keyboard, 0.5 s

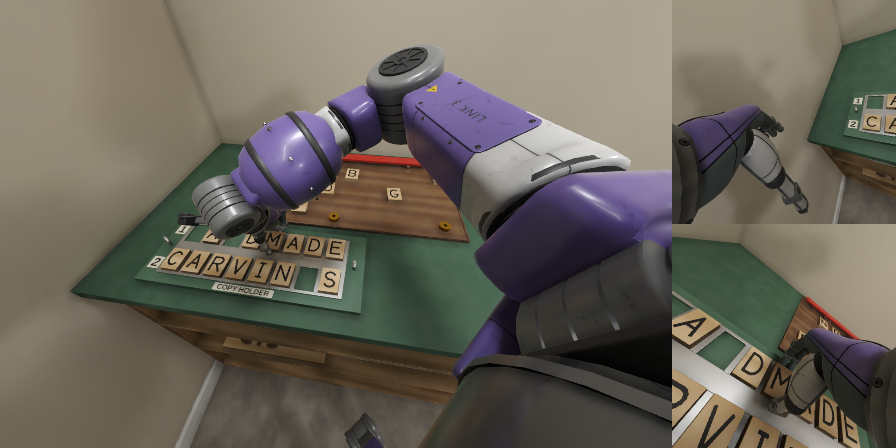R -150 410 336, 1 100 0, 14 0 99, 53, tips 15 12 124, 23 81 125, 6 80 126, -10 42 56. L -472 201 90, 0 100 0, 64 0 -76, 96, tips 15 12 123, 21 -106 124, 4 -106 125, -13 -107 122. Base. Head -40 47. Camera 448, 0 73 68, 100 0 0

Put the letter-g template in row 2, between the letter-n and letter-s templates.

R> d46 r35 w26 q1 z10 thumb 0 -6 0 index 0 3 0 middle 0 5 0 ring 0 -2 8
